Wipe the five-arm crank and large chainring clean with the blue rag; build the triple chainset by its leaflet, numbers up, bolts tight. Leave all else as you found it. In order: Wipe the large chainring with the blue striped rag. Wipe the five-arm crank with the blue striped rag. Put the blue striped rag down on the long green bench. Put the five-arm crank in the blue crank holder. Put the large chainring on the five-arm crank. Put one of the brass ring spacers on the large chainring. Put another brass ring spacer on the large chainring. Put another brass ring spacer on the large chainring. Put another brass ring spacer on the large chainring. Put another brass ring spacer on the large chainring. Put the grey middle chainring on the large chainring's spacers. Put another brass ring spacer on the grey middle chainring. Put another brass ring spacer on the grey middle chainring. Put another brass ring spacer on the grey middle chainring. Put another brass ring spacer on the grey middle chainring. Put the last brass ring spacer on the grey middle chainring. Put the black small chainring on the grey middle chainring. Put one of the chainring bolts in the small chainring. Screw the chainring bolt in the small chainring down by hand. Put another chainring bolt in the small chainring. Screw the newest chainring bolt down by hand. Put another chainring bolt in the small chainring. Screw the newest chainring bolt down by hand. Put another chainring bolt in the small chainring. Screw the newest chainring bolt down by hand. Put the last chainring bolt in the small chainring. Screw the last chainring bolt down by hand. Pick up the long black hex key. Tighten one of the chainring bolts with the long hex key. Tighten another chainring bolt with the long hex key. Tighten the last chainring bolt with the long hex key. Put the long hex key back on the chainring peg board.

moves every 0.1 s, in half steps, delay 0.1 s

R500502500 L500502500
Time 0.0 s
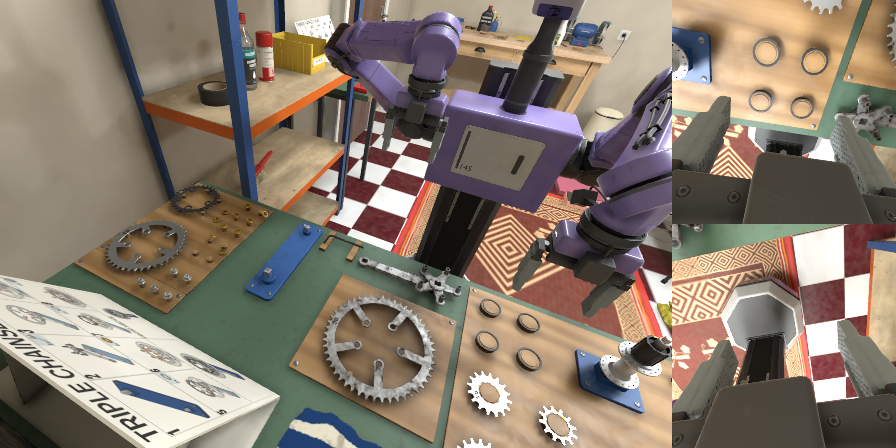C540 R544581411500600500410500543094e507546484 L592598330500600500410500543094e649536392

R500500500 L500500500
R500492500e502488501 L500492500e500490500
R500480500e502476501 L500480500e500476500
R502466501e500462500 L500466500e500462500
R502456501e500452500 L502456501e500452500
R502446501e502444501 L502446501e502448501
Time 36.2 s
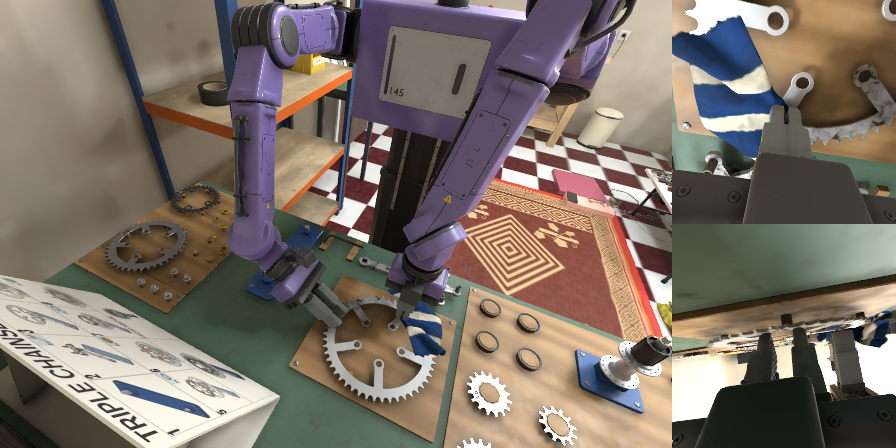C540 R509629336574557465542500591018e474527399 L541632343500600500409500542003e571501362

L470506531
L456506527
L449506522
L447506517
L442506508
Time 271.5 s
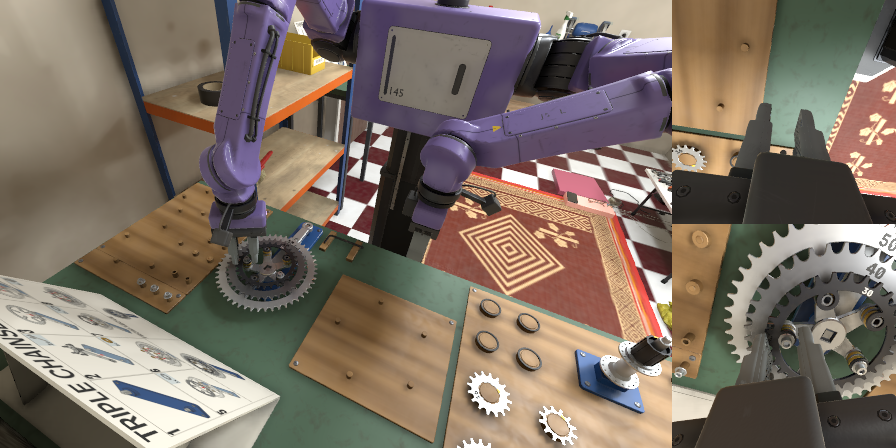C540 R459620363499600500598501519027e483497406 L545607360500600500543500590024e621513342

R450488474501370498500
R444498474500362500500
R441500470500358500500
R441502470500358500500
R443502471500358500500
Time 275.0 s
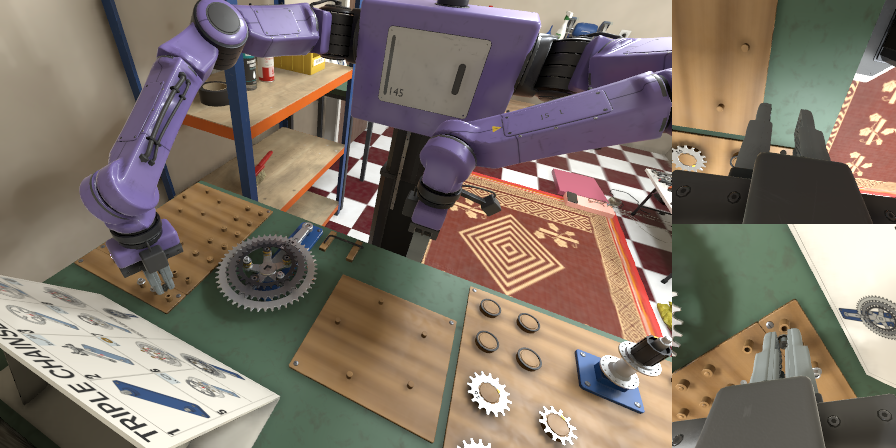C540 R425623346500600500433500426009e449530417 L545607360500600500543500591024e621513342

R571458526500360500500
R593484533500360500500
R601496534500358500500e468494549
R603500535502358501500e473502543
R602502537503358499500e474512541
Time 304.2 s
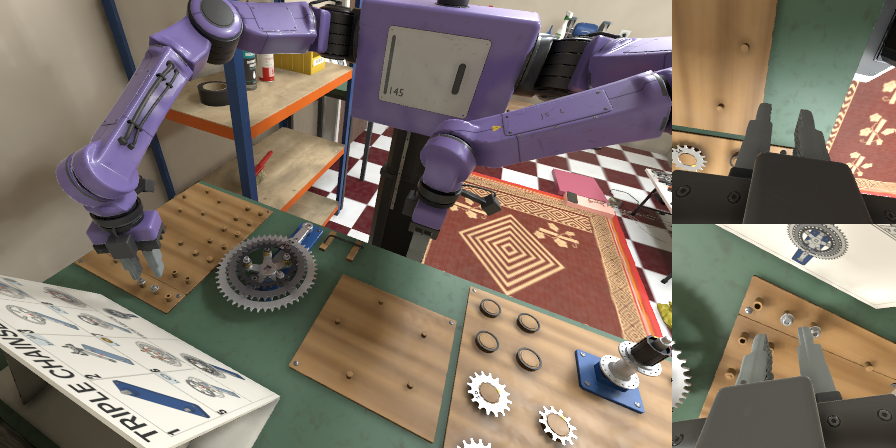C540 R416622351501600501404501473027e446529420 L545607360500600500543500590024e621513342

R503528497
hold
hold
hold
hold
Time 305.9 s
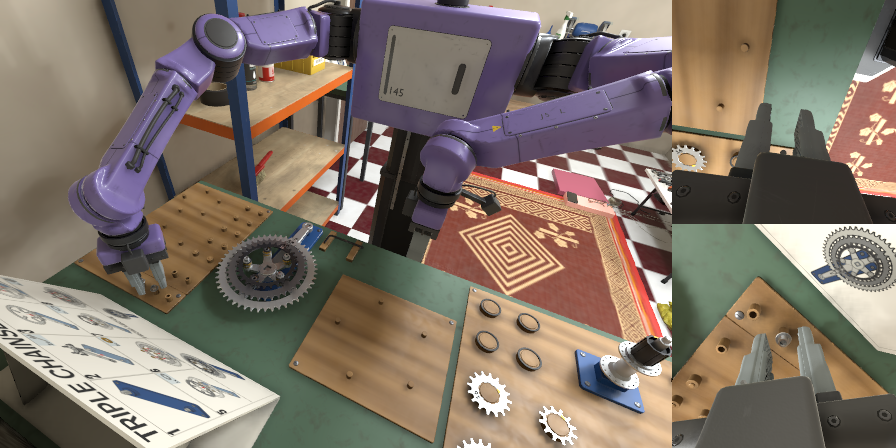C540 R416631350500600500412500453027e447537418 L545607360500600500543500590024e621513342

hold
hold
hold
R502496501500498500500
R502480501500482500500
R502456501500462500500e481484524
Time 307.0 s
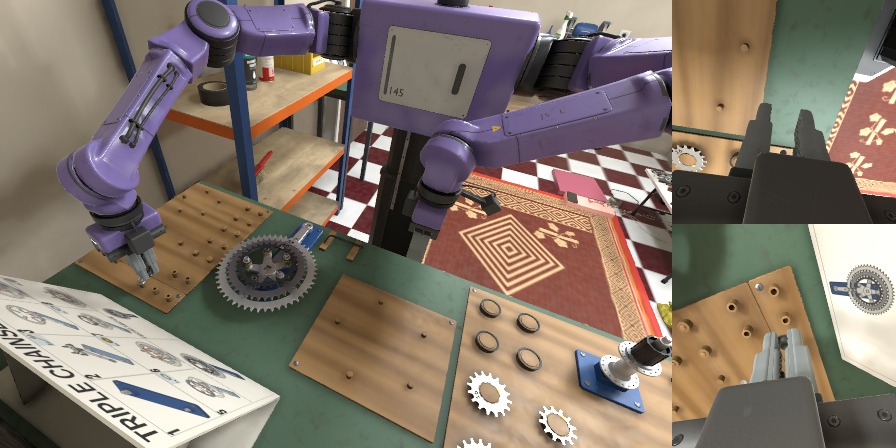C540 R418618350500600500451500413009e444530423 L545607360500600500543500590024e621513342

R588490503500366500500e480498533
R592500502503366499500e485510526
R592502502501366498500
R594502503501368498500
R594502503500368500500
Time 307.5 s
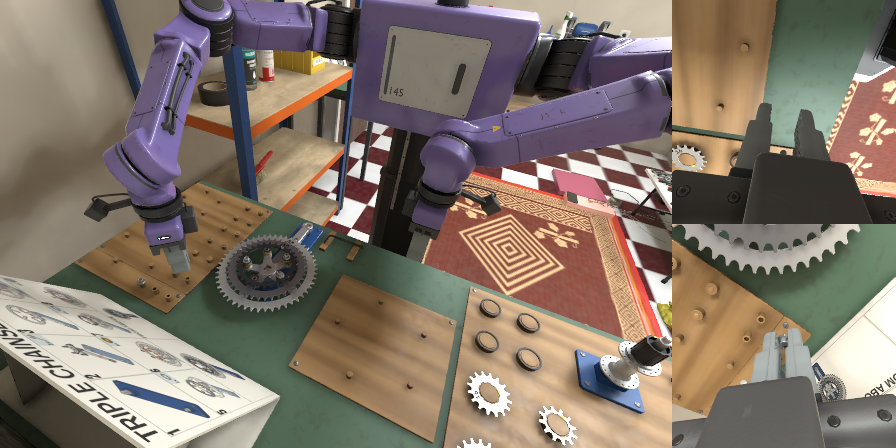C540 R435615351500600500547500412009e441528427 L545607360500600500543500591024e621513342

R594500503500366500500e492512514
R594500503500366500500e493516512
R592502502501366498500e493520510
R591504502500370500500e496518505
R575512502500386500500e497522501
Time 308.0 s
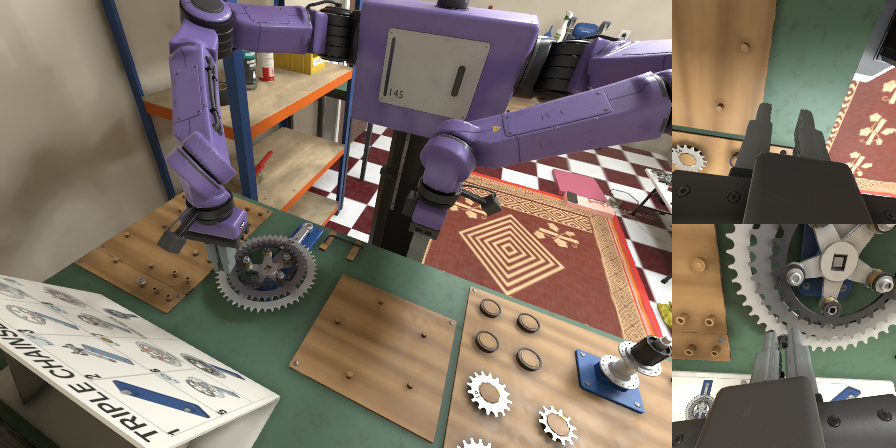C540 R455615352500600500600500491009e441530427 L545607360500600500543500590024e621514342

R558522501500408500500e497526503
R532520501501442498500
hold
hold
R503502499500500500500
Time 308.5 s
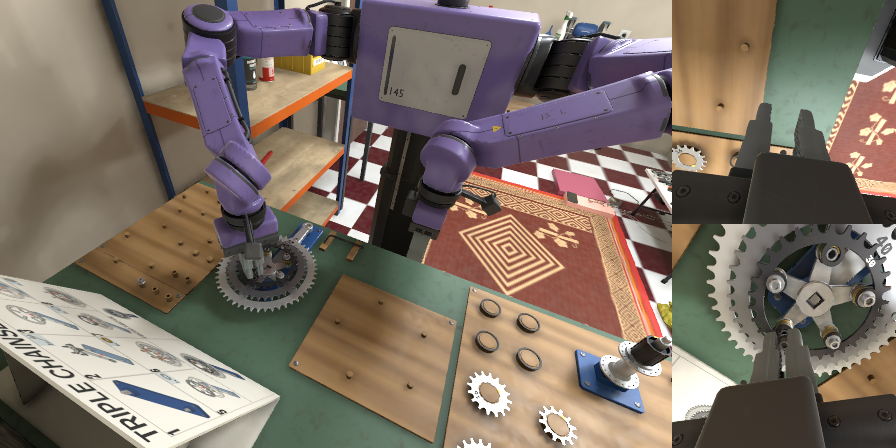C540 R466618352500600500586500551009e442533425 L545607360500600500543500590024e621513342

hold
hold
R503506499
R503512497
R503516499501500503500
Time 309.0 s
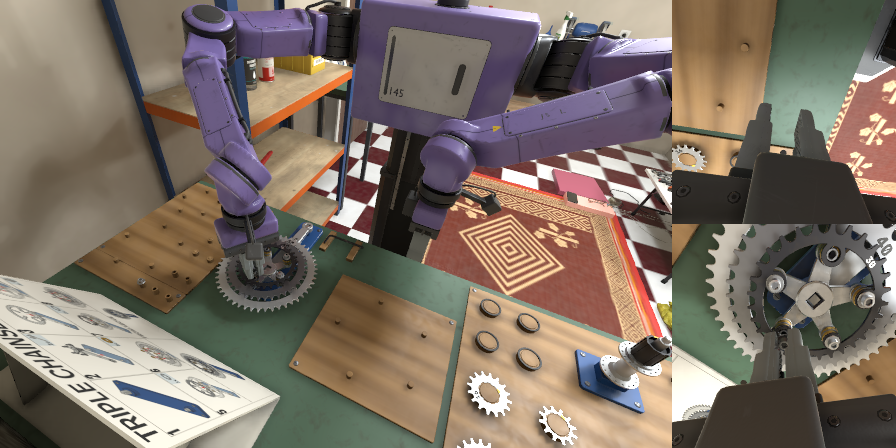C540 R466618352500600500586500552009e442534425 L545607360500600500543500590024e621513342

R503516499
hold
hold
hold
hold
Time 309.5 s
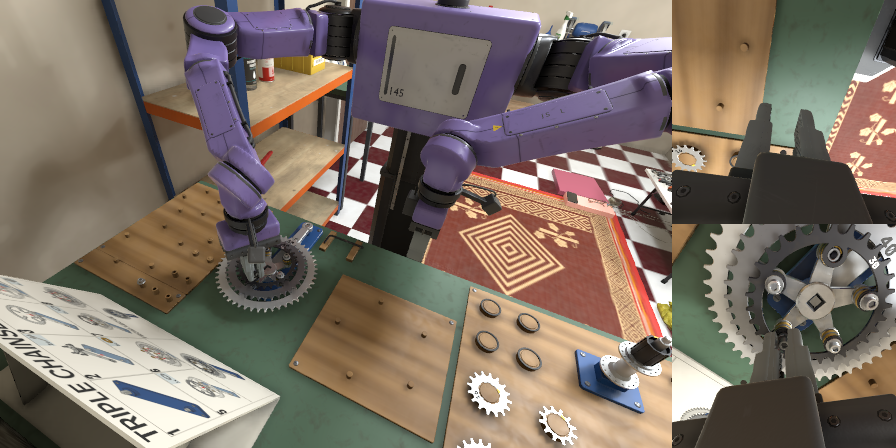C540 R466619352499600500586501552009e443534424 L545607360500600500543500590024e621513342

R501504498
R501498498
R501498498
hold
R501502498
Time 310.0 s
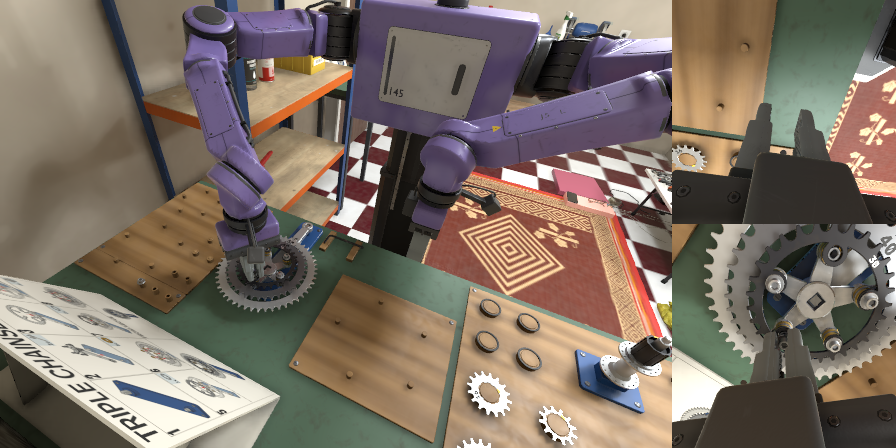C540 R466619352499600500586500552009e443534424 L545607360500600500543500590024e621513342

R500504500
R501508498
R501510498
hold
R503506499
hold
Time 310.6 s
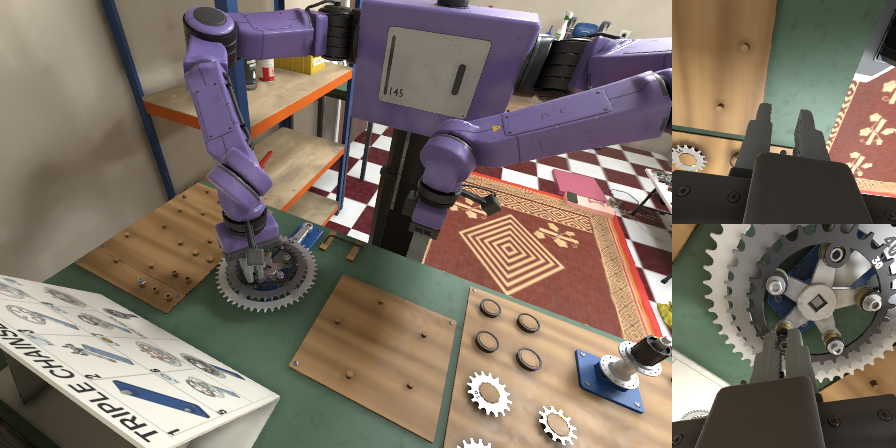C540 R466620352499600500586500552009e443534424 L545607360500600500543500590024e621513342

hold
hold
R503504499500550500500
R503504499500600500500e493488510
R503504499500638500500
R503504499500648500500e494486508
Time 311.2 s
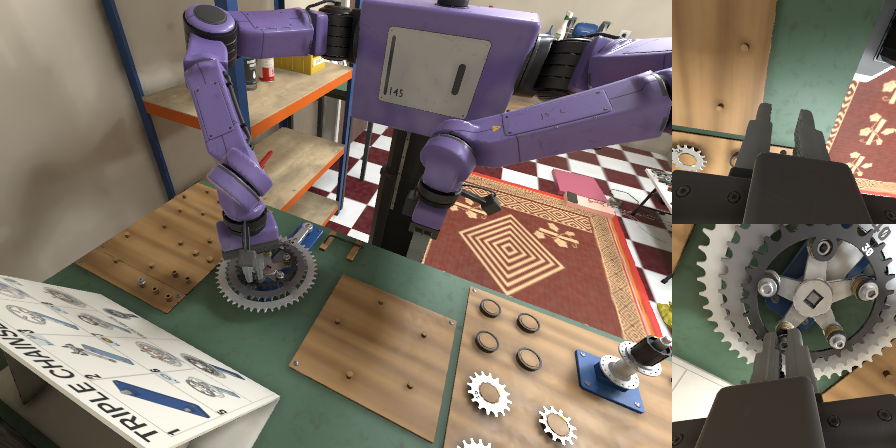C540 R466620352500600500595500530009e443533423 L545607360500600500543500590024e621513342

R503504499500648500500
R503504499500650500500
R503504499500650500500e501474503
R503504499502650501500
R503504499502650501500e501480503
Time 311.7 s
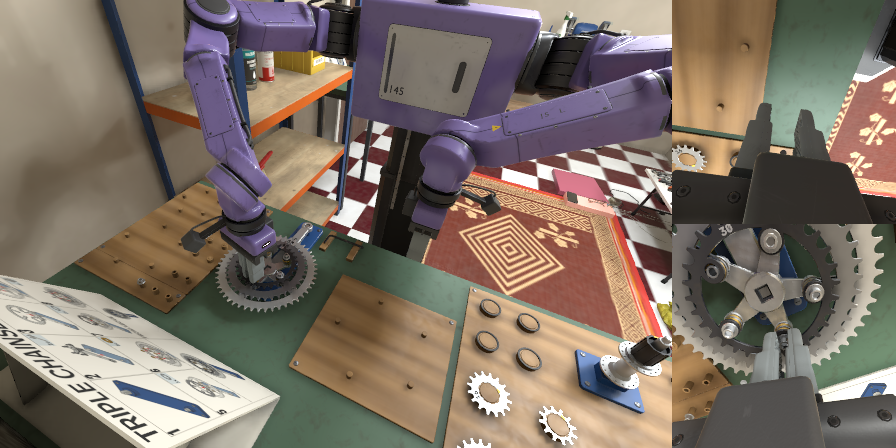C540 R466620352500600500569500428009e445528421 L545607360500600500543500591024e620513342

R503504499502648501500
R503504499500650500500
R503504499500650500500e504474502
R503504499500650500500
R503504499500648500500
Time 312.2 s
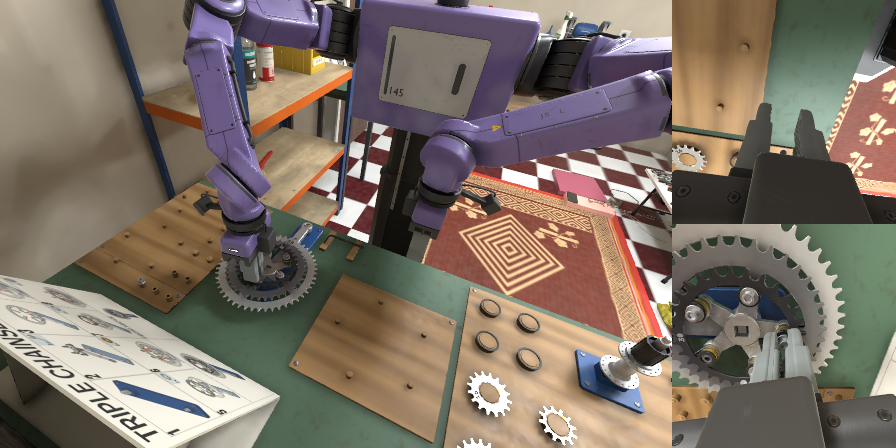C540 R466620352500600500466500406009e448521419 L545607360500600500543500590024e621513342

R503504499500648500500e513470495
R503504499500650500500
R503504499501650498500
R503504499501650498500e521470492
R503504499501648498500
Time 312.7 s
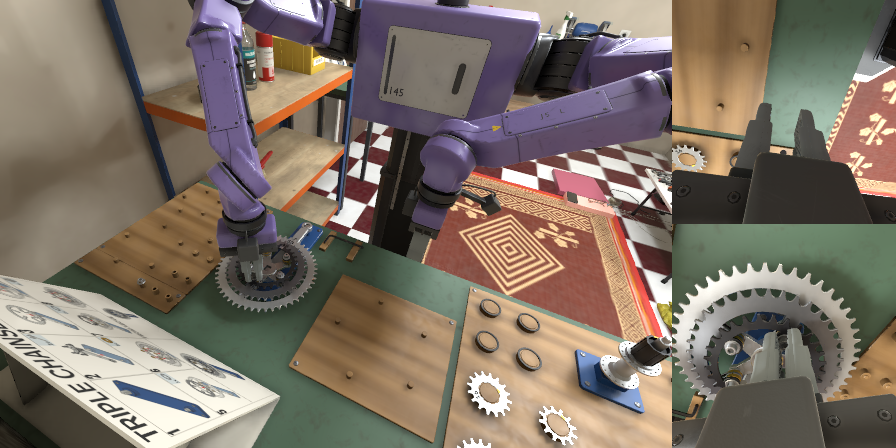C540 R466620352500600499401500490009e454513415 L545607360500600500543500591024e621513342

R503504499502650501500
R503504499502650501500e531472487
R503504499502650501500
R503504499500648500500
R501504498500648500500
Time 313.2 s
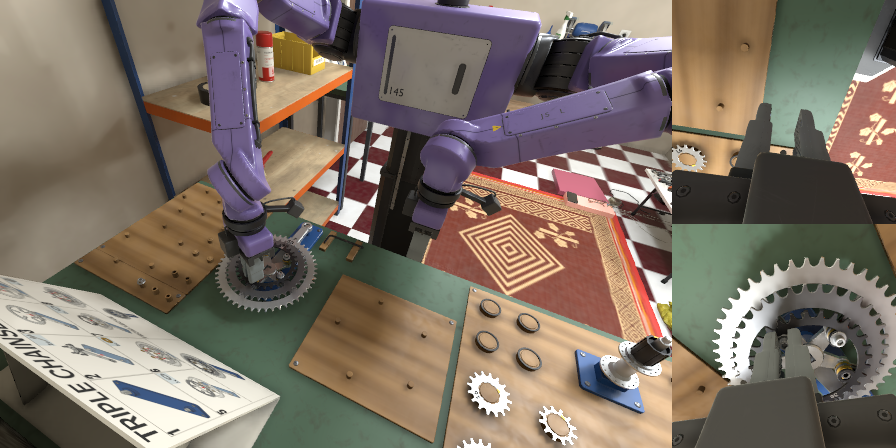C540 R466621352500600499447500585009e464507410 L545607360500600500543500590024e621513342

R501504498500648500500e539482486
R501504498502650501500
R501504498502650501500e536490487
R501504498502650501500
R503504499499648502500
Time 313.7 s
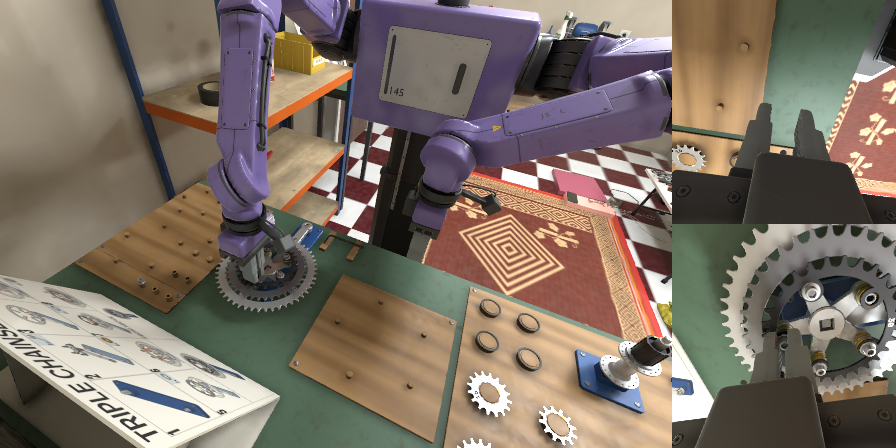C540 R466621352500600500553500585009e476502405 L545607360500600500543500591024e621513342

R503504499499640502500
R503504499499600502500e535500489
hold
hold
R503502499502502501500
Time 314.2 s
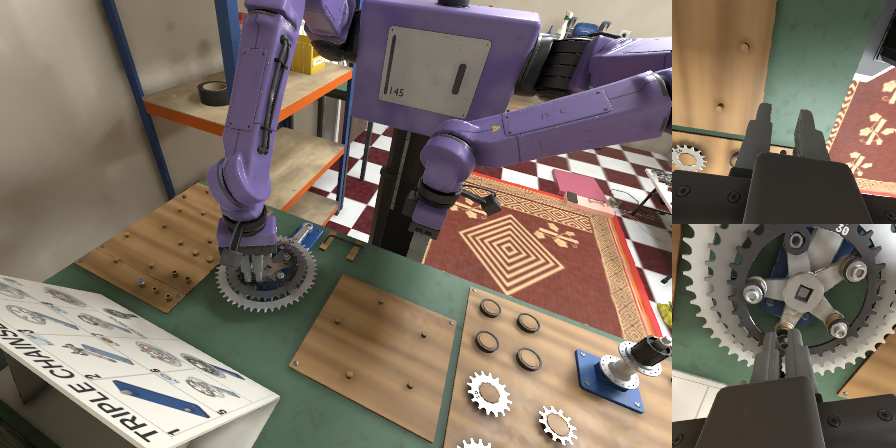C540 R466621352500600500599500513009e487501402 L545607360500600500543500591024e621513342

hold
hold
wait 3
R501504498
hold
hold
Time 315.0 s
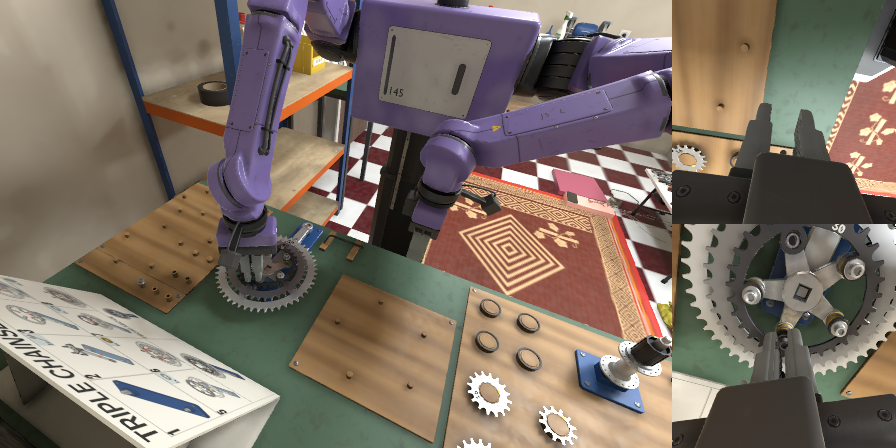C540 R466621352499600500599501512008e487501402 L545607360500600500543500590024e621513342

R500504500500450500510
R500504500500400500507
R501504498500360500500
R501502498500352500500e424506524
R503502499500352500500
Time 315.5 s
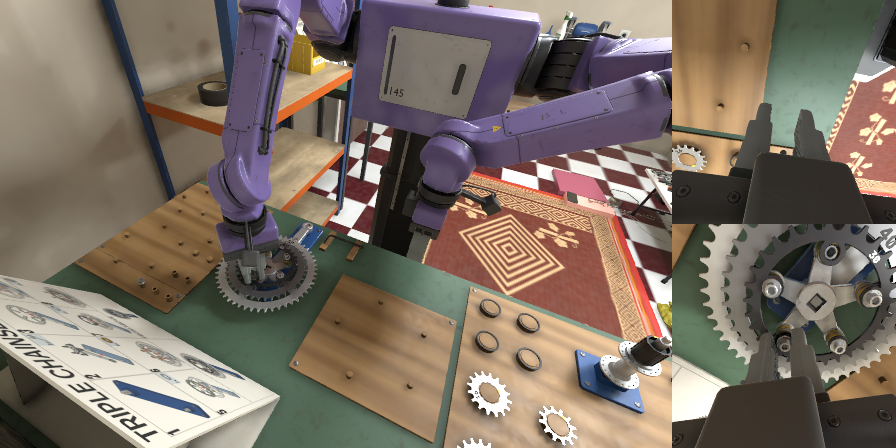C540 R466621352499600500584501554015e483501403 L545607360500600500543500590024e621513342

R503502499500352500500
R503502499500350500500e422518530
R503502497500350500500
R503502499500350500500
R501500498500352500500
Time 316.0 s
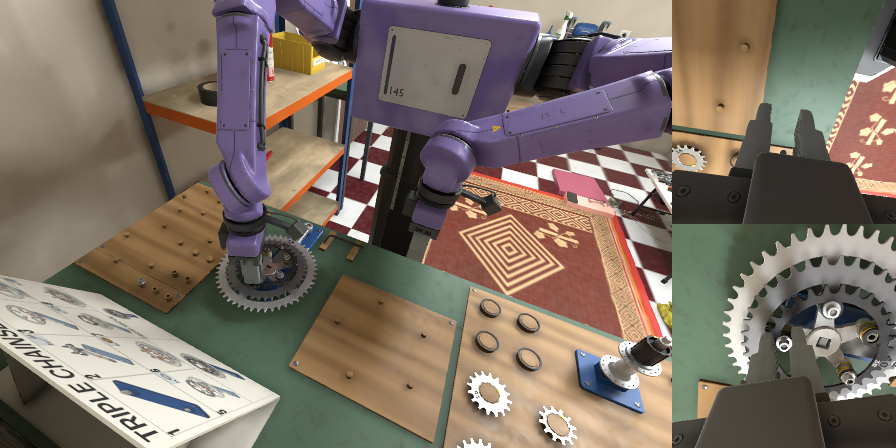C540 R466621352500600499487501599016e470504407 L545607360500600500543500590024e621513342

R501500498500352500500e428532537
R501502498500352500500
R501502498500352500500
R501502498500352500500e441538536
R503502499500350500500
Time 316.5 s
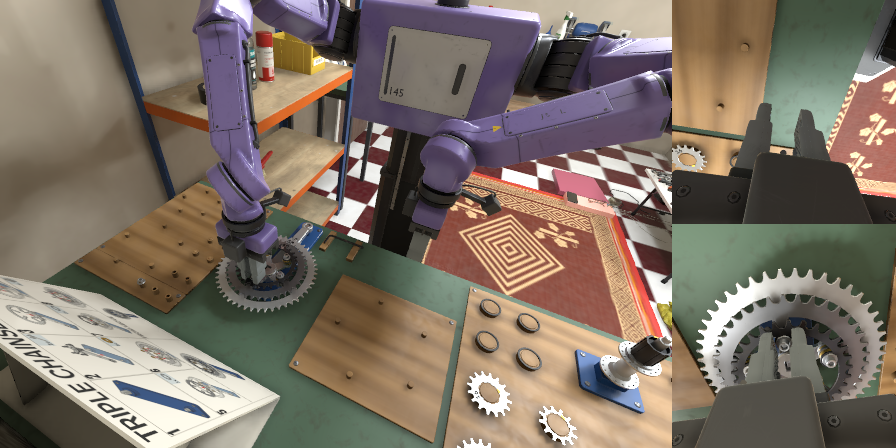C540 R466621352501600499405501533015e459510413 L545607360500600500543500590024e621513342

R503502499500350500500e448542535
R503502499499350502500
R502502501500352500500e456544531
R503502499500352500500
R503502499500352500500
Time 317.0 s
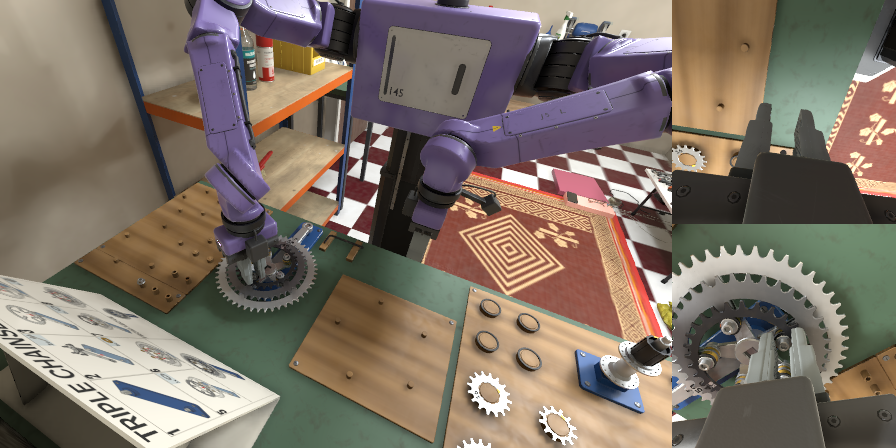C540 R466621352501600500429501429015e451517417 L545607360500600500543500590024e621513342

R503502499499350502500e468536530
R503502499500350500500
R501502498500350500500
R501502498500352500500e473536528
R502502501500352500500
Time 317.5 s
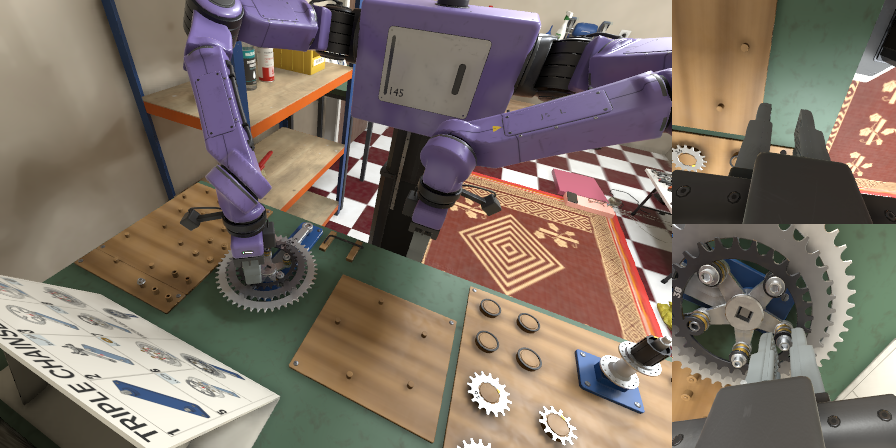C540 R466621352500600501533501405015e447525420 L545607360500600500543500590024e621513342

R502502501500352500500
R503502499500350500500e479528528
R503502499500350500500
R503502497500350500500
R503502499500368500485e481526524
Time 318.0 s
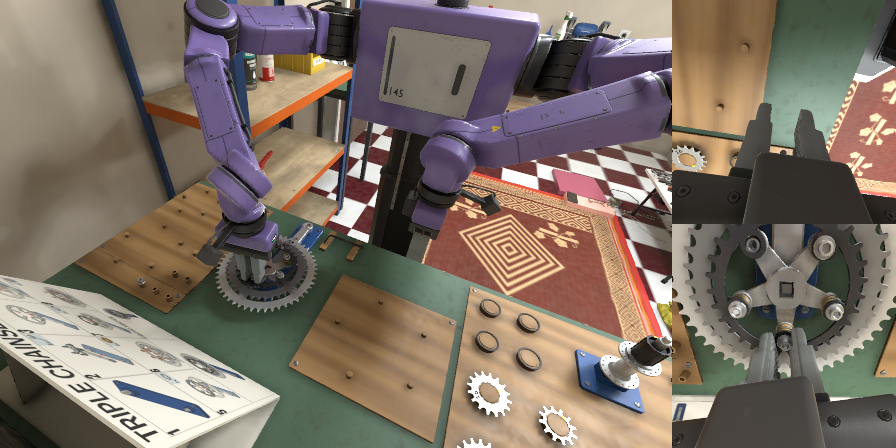C540 R466621352499600500599501488015e444531422 L545607360500600500543500591024e621514342

R501502498500450500500
R500502500500546500500
R500502500500618500500e494486508
R502502501500644500500
R502502501500650500500
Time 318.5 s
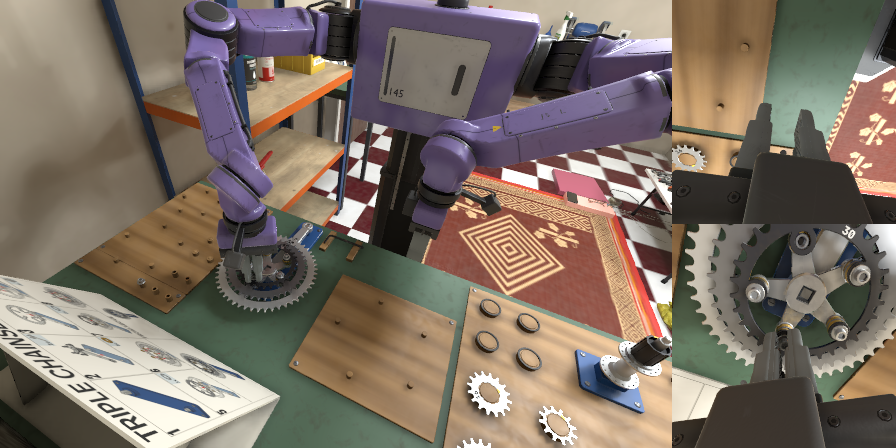C540 R466621352499600500600501510008e444531423 L545607360500600500543500591024e621513342

R502502501500650500500e498478506
R503502499500650500500
R503502499502650501500
R503502499502650501500e502478501
R503502499500650500500
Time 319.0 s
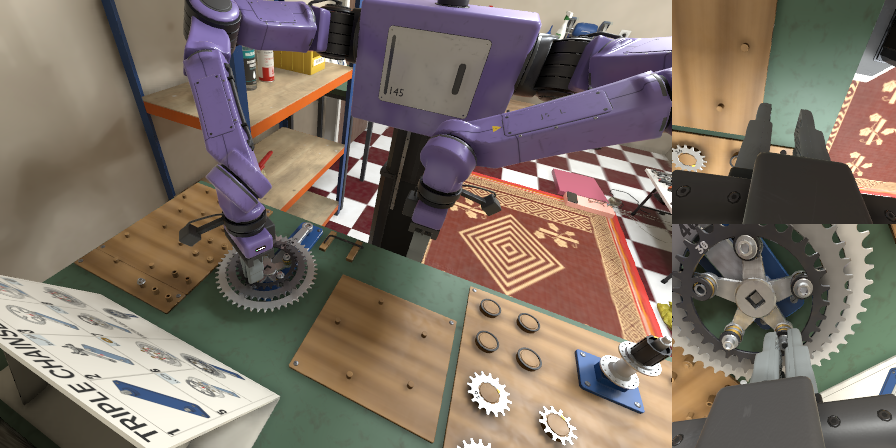C540 R466621352500600500552500415008e446526420 L545607360500600500543500590024e621513342

R503502499500650500500
R503502499500650500500e506470501
R503502499502648501500
R503502499502648501500
R503502499502650501500e515470495
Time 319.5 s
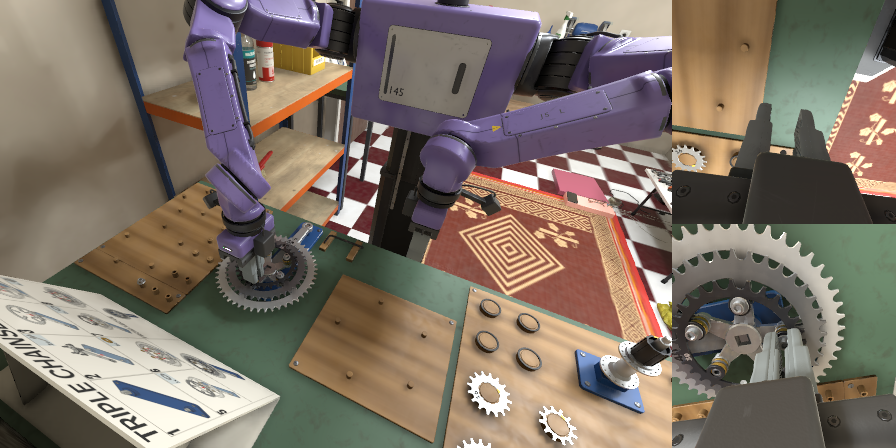C540 R466621352501600500446500416008e450519418 L545607360500600500543500590024e620513342

R501502498500650500500
R501502498500650500500
R501502498500648500500e521470492
R501502498500650500500
R501502498500650500500
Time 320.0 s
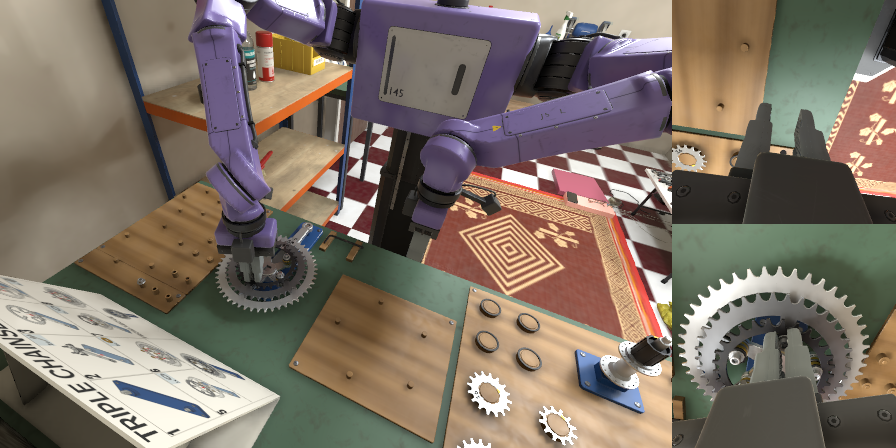C540 R466621352501600500401501512008e457511413 L545607360500600500543500590024e621513342

R501502498500650500500e531472487
R501502498500648500500
R501502498502648501500
R501502498502648501500e539480486
R501502498502650501500
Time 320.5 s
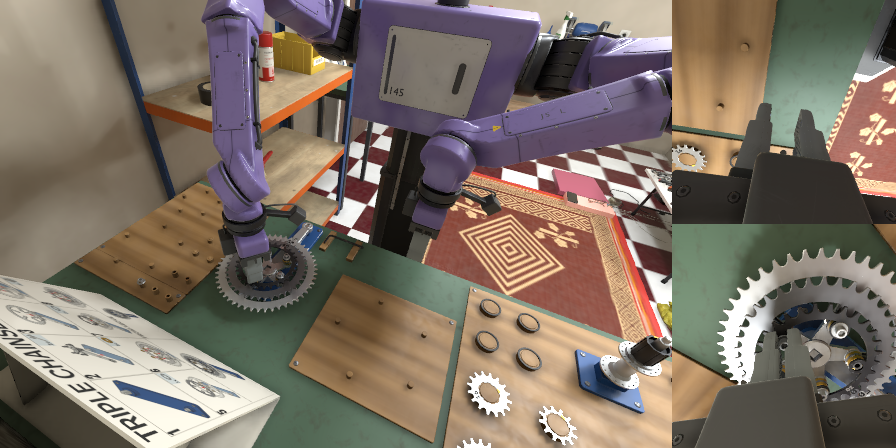C540 R466621352501600499467501594008e467505409 L545607360500600500543500591024e621513342

R501502498499650502500
R501502498499650502500e540488487
R500502500501648503500
R500502500501648503500
R500502500502640501500
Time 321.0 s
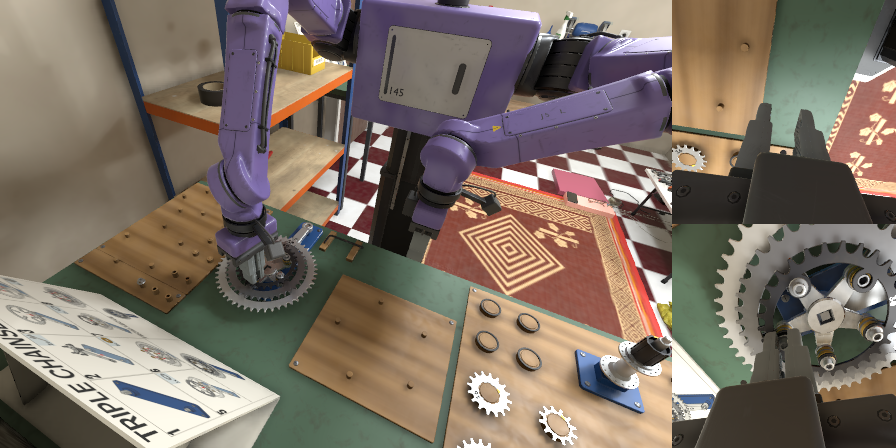C540 R466621352500600500571500571008e479502404 L545607360500600500543500591024e621513342

R501502498501600503500
hold
hold
R501502498500502500500
hold
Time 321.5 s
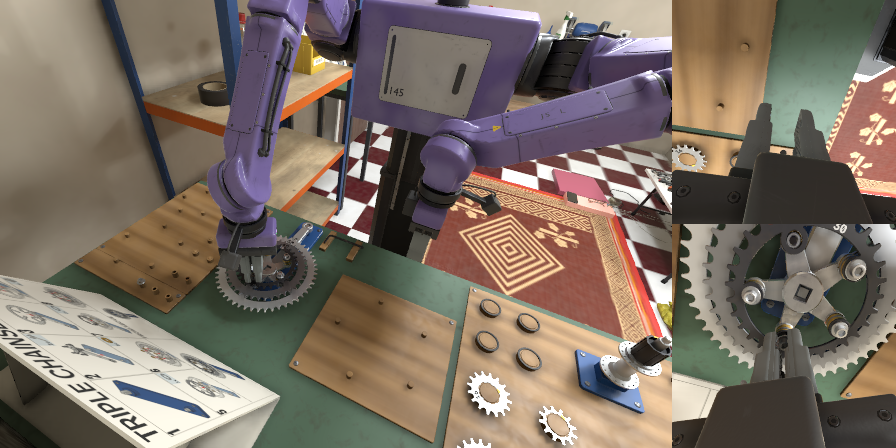C540 R466621352499600501599500512008e487502401 L545607360500600500543500590024e621513342

hold
R500502500500450500510
R500502500500400500507
R501502498500360500500
R503502499500352500500e426504525
R503502499500350500500
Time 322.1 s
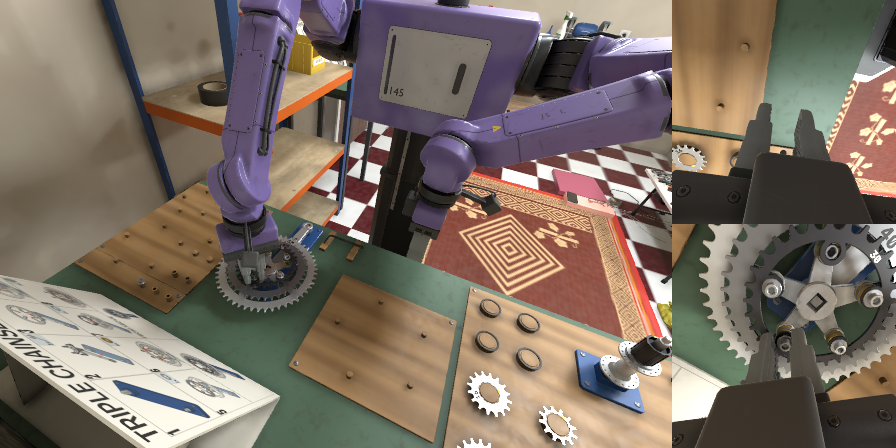C540 R466621352499600500584500554015e483502403 L545607360500600500543500590024e621513342

R503502499500352500500
R502500496500352500500
R503500499500352500500e423520533
R503502499500350500500
R503502499501350498500
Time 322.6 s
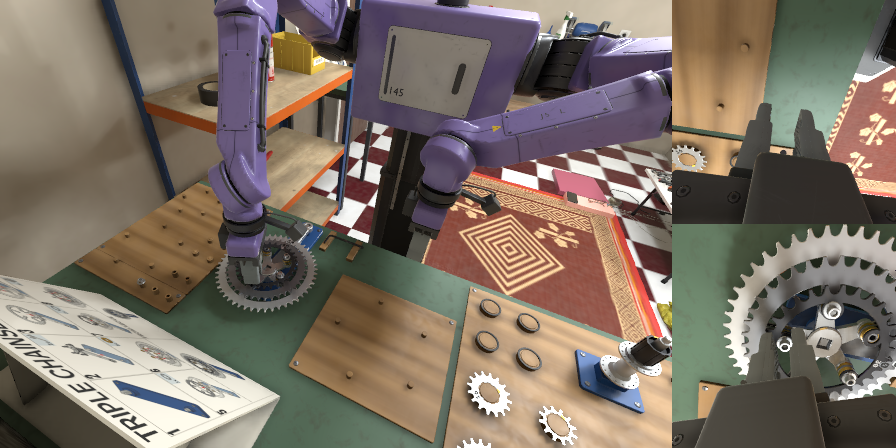C540 R466621352499600500488500599015e471504407 L545607360500600500543500590024e621513342

R501502498500352500500
R501502498500352500500e431536536
R503502499500352500500
R503502499500350500500
R501502498500350500500e444542535
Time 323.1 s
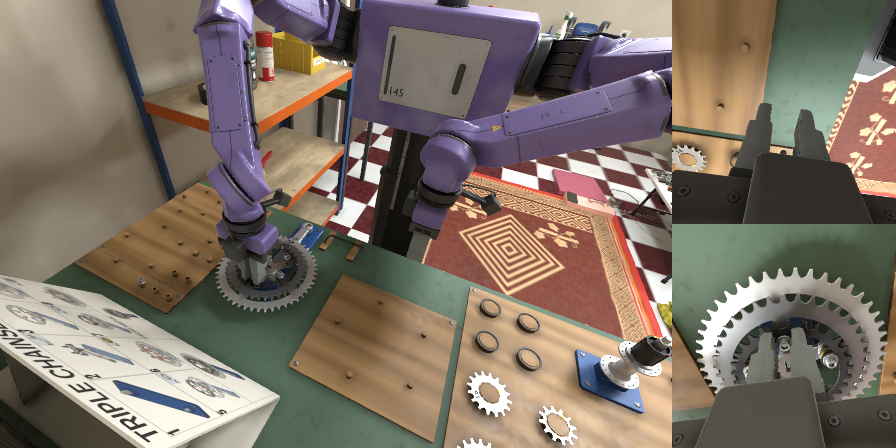C540 R466621352500600499405501533015e459510412 L545607360500600500543500590024e621513342

R501500498500350500500
R503502499500352500500
R503502499500352500500e459540530
R503502499500352500500
R501502498500352500500
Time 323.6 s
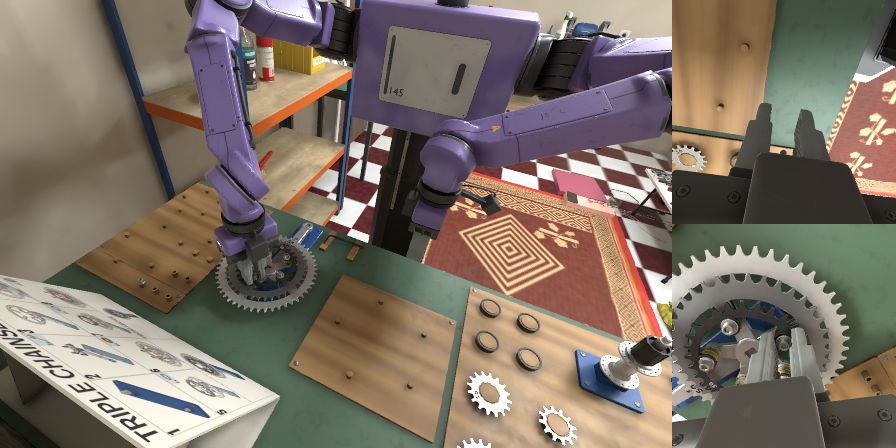C540 R466621352501600500429501429015e451517417 L545607360500600500543500590024e621513342

R502502501500350500500e468534530
R502502501500350500500
R503502499500350500500e470538531
R503502499500352500500
R503502499500352500500
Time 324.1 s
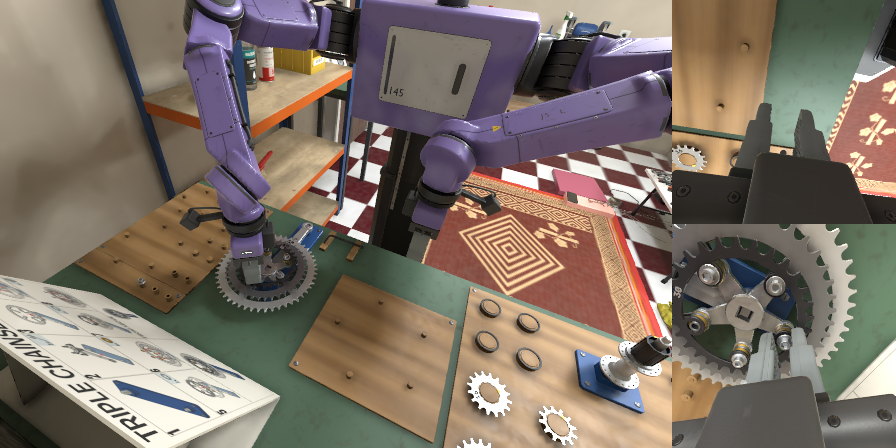C540 R466621352500600501533501405015e447524420 L545607360500600500543500590024e621513342

R501502498498352499500e474534530
R503502499498350499500
R503502499500350500500
R503502499500350500500e480530526
R501502498500366500485
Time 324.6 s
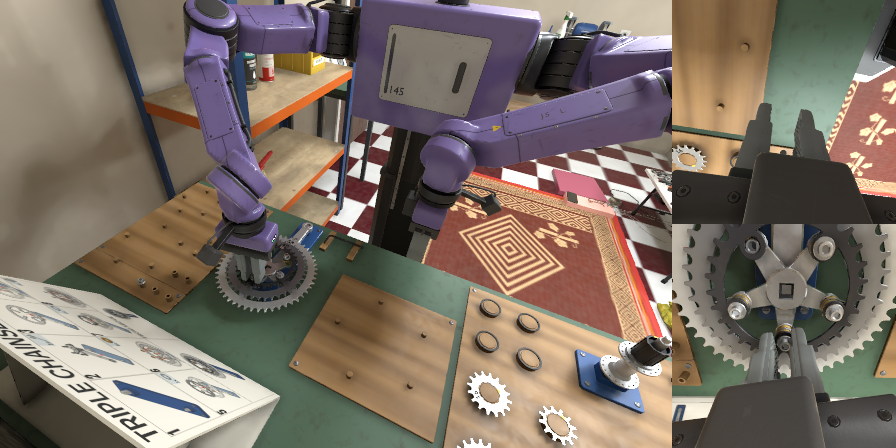C540 R466621352500600500599500487015e444531422 L545607360500600500543500590024e620513342

R501502498500450500500
R501502498500546500500
R501502498500618500500e494486508
R501502498500644500500
R501502498500650500500
